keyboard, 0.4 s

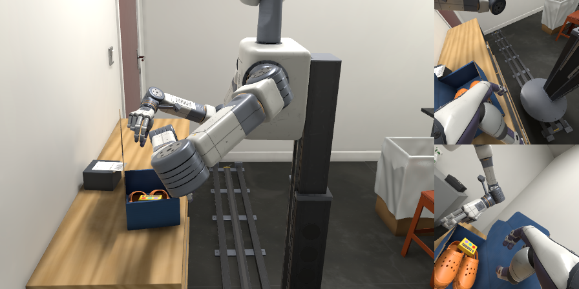R -255 517 1398, -15 80 -58, -2 -58 -81, 44, tips 15 17 125, 23 76 125, 6 76 125, -10 40 66, -21 39 60. L -75 617 1195, 31 92 -23, 6 -26 -96, 96, tips 15 12 123, 24 -105 125, 6 -106 125, -10 -40 66, -21 -39 60. Base. Camera 730, 1 35 94, 100 -1 0

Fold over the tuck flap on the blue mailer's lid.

R> a18 r16 w24 k11 e5 l9 L> d1 r1 s3 i1 q1 l1
